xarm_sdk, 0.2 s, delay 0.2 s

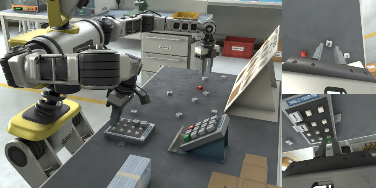R 223 -22 59, -29 0 -96, 0 -100 0, 20. L 398 589 44, 0 -1 -100, 59 80 -1, 36. Base. Camera 670 -878 588, -35 84 -41, 93 38 -1
right.set_servo_cartesian([223.3, -22.4, 59.3, 179.9, 17.1, 0.1])
right.set_gripper_position(155)
left.set_servo_cartesian([398.2, 588.8, 44.0, -179.5, 0.1, 143.5])
left.set_gripper_position(276)
base.move(0.0, 0.0, 0.0)

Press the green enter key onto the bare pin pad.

right.set_servo_cartesian([223.1, -22.4, 55.3, 179.9, 17.1, 0.1])
right.set_gripper_position(0)
left.set_servo_cartesian([398.7, 588.2, 43.7, -179.9, -0.3, 143.8])
